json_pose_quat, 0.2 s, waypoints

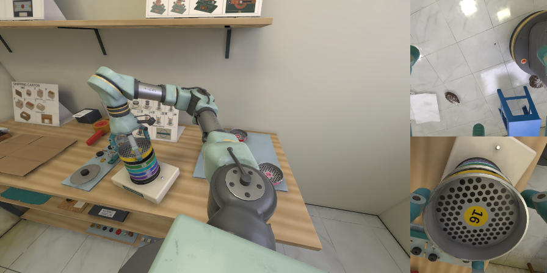R 445 -361 202, 1 0 -100, 9 100 0, 113, tips 0 -68 148, 54 30 147, -56 31 147. L 281 518 214, 0 1 -100, 30 -95 -1, 142, tips 0 82 147, 71 -41 147, -71 -41 147. Base. Head -70 37. Camera 54 -81 553, 27 -75 -60, -94 -34 0
{"right": {"position": [0.445, -0.361, 0.202], "rotation": [0.003, 0.044, 0.999, -0.001], "gripper": 0.113, "thumb": [0.000, -0.068, 0.148], "index": [0.054, 0.030, 0.147], "middle": [-0.056, 0.031, 0.147]}, "left": {"position": [0.281, 0.518, 0.214], "rotation": [0.003, -0.988, -0.152, 0.001], "gripper": 0.142, "thumb": [0.000, 0.082, 0.147], "index": [0.071, -0.041, 0.147], "middle": [-0.071, -0.041, 0.147]}, "base": [0.000, 0.000, 0.000], "head": [-1.220, 0.639]}

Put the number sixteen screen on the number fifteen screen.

{"right": {"position": [0.444, -0.362, 0.199], "rotation": [0.004, 0.043, 0.999, -0.001], "gripper": 0.099, "thumb": [0.000, -0.056, 0.149], "index": [0.039, 0.020, 0.147], "middle": [-0.040, 0.019, 0.148]}, "left": {"rotation": [0.003, -0.988, -0.152, 0.000]}, "head": [-1.218, 0.639]}
